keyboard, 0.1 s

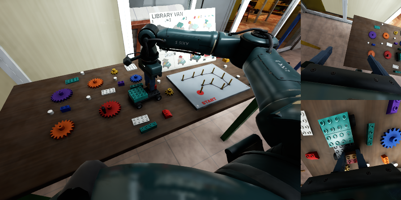R -3 347 430, 1 100 0, -51 0 86, 30. L -505 58 65, -24 83 51, 91 1 41, 110. Base. Head -24 46. Camera 398, 0 72 70, 100 0 0

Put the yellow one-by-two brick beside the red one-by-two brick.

R> x11
